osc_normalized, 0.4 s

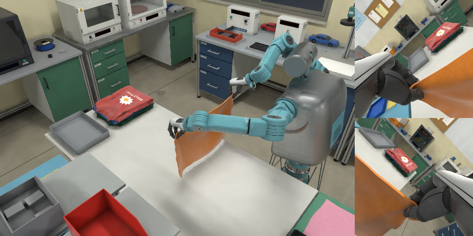R 378 201 320, 21 3 -98, 97 10 21, 0, tips 15 37 125, 22 50 126, 4 49 126. L 393 646 320, 26 1 -96, -96 -5 -26, 0, tips 15 -37 125, 22 -48 125, 4 -47 125. Base. Camera -338 1391 1204, 55 -58 -60, -74 -67 -4

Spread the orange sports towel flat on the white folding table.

[0.000, 0.000, 0.000, 0.000, 0.000, 0.000, 1.00, 0.000, 0.000, 0.000, 0.000, 0.000, 0.000, 0.000, 0.000, 0.000, 0.000, 0.000, 0.000, 0.000, 0.000, 0.000, 1.00, 0.000, 0.000, 0.000, 0.000, 0.000, 0.000, 0.000, 0.000, 0.000, 0.000, 0.000, 0.000]
